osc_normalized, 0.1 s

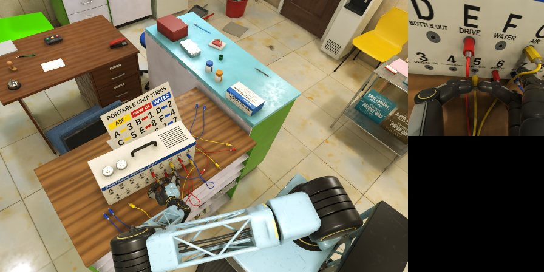R 655 98 42, 81 -26 -53, -24 -96 11, 7, tips 0 -18 157, 30 95 176, 0 13 161, -30 94 176. Base. Camera 147 449 1303, 36 -47 -80, -70 -71 9

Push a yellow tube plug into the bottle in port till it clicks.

[0.004, -0.003, 0.000, 0.000, -0.022, 0.005, 1.00, 0.000, 0.000, 0.000, 0.000, 0.000, 0.000, 0.000, -0.006, -0.004, 0.000, 0.000, 0.000, 0.000, 0.000, 0.000]
